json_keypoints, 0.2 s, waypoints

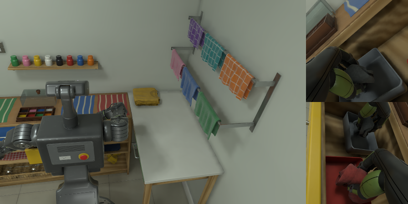R 424 91 89, -3 -6 -100, 54 84 -7, 11, tips 16 27 126, 22 53 126, 4 53 126, -13 47 121, -28 49 109. L 496 263 85, 20 -1 -98, -98 5 -20, 22, tips 15 -27 124, 21 -66 125, 4 -64 125, -13 -61 121, -28 -62 109. Base. Camera -791 -165 1383, 77 -20 -60, -18 -98 10
{"right": {"points": [427.5, 99.0, 208.8, 415.5, 78.5, 90.2, 432.2, 104.4, 88.0], "thumb": [16.2, 26.8, 125.6], "index": [21.7, 52.9, 126.4], "middle": [3.8, 52.6, 126.1], "ring": [-13.0, 47.3, 121.5], "little": [-27.9, 48.7, 109.2]}, "left": {"points": [471.8, 265.1, 202.1, 475.3, 264.4, 80.3, 516.8, 262.4, 88.8], "thumb": [15.2, -27.5, 123.9], "index": [21.0, -65.7, 124.6], "middle": [4.2, -64.2, 124.8], "ring": [-12.8, -60.6, 121.2], "little": [-27.6, -62.5, 109.3]}, "base": [0.0, 0.0, 0.000]}

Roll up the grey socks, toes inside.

{"right": {"points": [427.5, 99.3, 203.7, 418.0, 83.0, 84.7, 428.8, 100.0, 83.3], "thumb": [15.0, 35.1, 123.9], "index": [21.3, 47.5, 124.3], "middle": [4.1, 49.8, 124.9], "ring": [-12.8, 46.7, 121.2], "little": [-27.8, 48.6, 109.2]}, "left": {"points": [472.7, 266.2, 197.3, 476.1, 265.4, 75.6, 516.8, 263.5, 83.8], "thumb": [15.3, -27.8, 123.8], "index": [21.1, -66.1, 124.5], "middle": [4.2, -63.9, 124.8], "ring": [-12.8, -60.4, 121.1], "little": [-27.7, -62.4, 109.3]}, "base": [-0.2, 0.0, 0.000]}
